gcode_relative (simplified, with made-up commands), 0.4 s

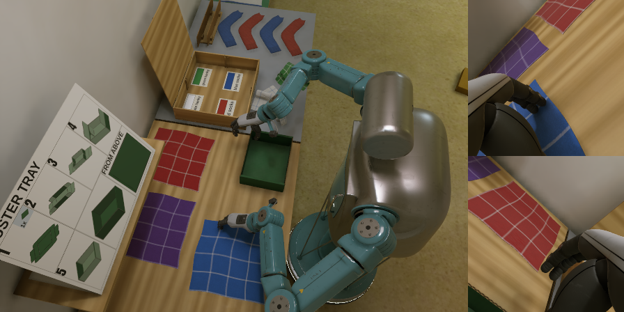R 509 -141 143, 2 0 -100, 100 -1 2, 62, tips 15 8 124, 21 85 125, 4 85 125. L 460 185 14, 2 0 -100, -100 -3 -2, 96, tips 16 12 123, 21 -106 124, 4 -106 125. Base. Camera 358 618 1256, 13 -50 -85, -97 -25 0

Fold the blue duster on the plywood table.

T1 G91 G1 X0.0 Y0.0 Z0.0 A0.0 B0.0 C0.0 S62.3
T2 G91 G1 X4.6 Y-36.4 Z-0.1
T2 M100 (thumb) -0.6 -2.7 -0.3
